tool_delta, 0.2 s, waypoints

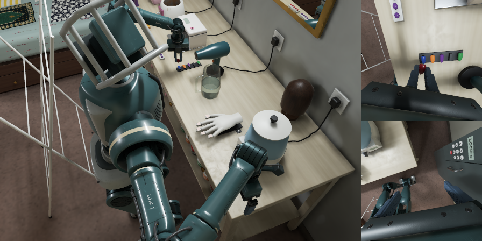R 166 816 379, 0 100 0, 27 0 -96, 110. L -26 1035 1269, 0 100 1, 100 0 5, 16. Base. Camera 1117, -1 78 63, 100 1 0

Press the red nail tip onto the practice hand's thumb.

R500500500 L454481489501499517484 B500500500
